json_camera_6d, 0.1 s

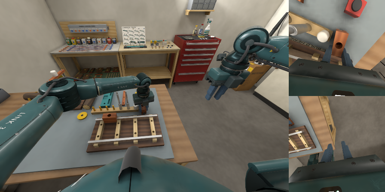R 286 2 402, 0 74 67, 100 -5 6, 30. L -5 81 595, 0 74 68, 96 -19 20, 29. Base. Camera 510, 0 -74 -67
{"right": {"position": [0.286, 0.002, 0.402], "rotation": [-0.082, -0.669, 0.738, 0.997, -0.053, 0.063], "gripper": 0.030}, "left": {"position": [-0.005, 0.081, 0.595], "rotation": [-0.278, -0.648, 0.709, 0.961, -0.190, 0.203], "gripper": 0.029}, "base": [0.000, 0.000, 0.000]}

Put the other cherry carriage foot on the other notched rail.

{"right": {"position": [0.286, 0.002, 0.402], "rotation": [-0.082, -0.669, 0.738, 0.997, -0.053, 0.063], "gripper": 0.030}, "left": {"position": [-0.005, 0.064, 0.578], "rotation": [-0.287, -0.646, 0.707, 0.958, -0.196, 0.209], "gripper": 0.020}, "base": [0.000, 0.000, 0.000]}
